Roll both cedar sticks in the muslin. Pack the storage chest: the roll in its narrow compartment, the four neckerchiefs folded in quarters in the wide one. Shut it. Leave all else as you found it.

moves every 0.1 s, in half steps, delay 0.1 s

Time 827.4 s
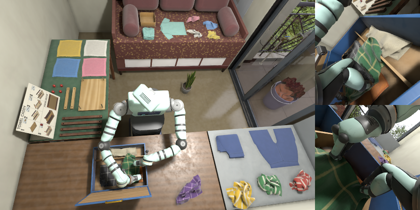C563 R496884278516599502597484517000t512528605i516540605m502539606e427841331 L493884304514599501598486516000t510468604i517466602m504458606e576833336

hold
hold
hold
hold
hold
hold
hold
hold
hold
hold
R502496502
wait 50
R496488504498500502500 L498486504500500502500
R492476504498500504500 L492476504500500504500
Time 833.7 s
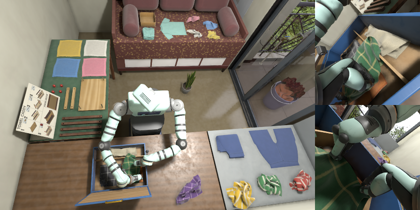C563 R496884278516599502597484517000t512528605i516540605m502539606e427841331 L494884304516599501597484516000t510468604i517466602m504458606e576833336

R488464503500500506500 L488464503498500506500
R486456505500500506500 L484456505498500508500
R482452505500500508500 L484454503500500508500
R482454505500500508500 L482454503500500508500
R480454503500500508500 L480454503500500508500
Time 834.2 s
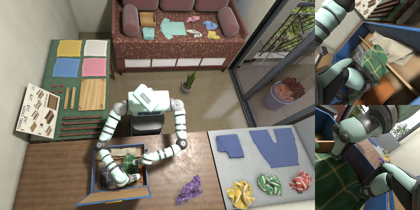C563 R492875278511599501598489517000t512528605i516540605m502539606e423835331 L490875304510599501598490516000t510468604i517466602m504458606e575829335

R480454503500500508500 L480454503500500508500
R480454503500500508500 L480456503500500508500
R478454503500500508500 L478456503500500508500
R478454503500500506500e494466498 L478454501500500508500
R480454503500500506500 L480454503500500508500
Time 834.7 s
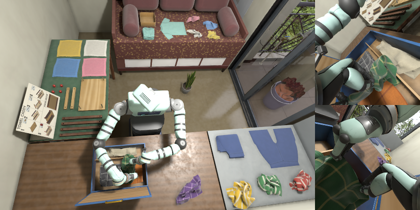C563 R485862278503600500599497517000t512528605i516540605m502539606e419825331 L482862304502600500599498516000t510468604i517466602m504458606e571824334

R484454503500500506500 L484454503498500506500
R488452503500500504500 L488452501498500504500
R492450504 L492450502
R494448504 L494450502
R496450504 L496450502
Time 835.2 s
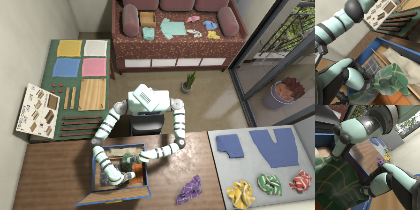C563 R481850278499600500599501516000t512528605i516540605m502539606e418817331 L478850304499600499599502516000t510468604i517466602m504458606e568817334

R496450504 L496450504
R496448502 L498450504
R498450502 L498448502
R500450504500500498500 L500452502500500502500
R502448504500500494500 L504454502500500506500
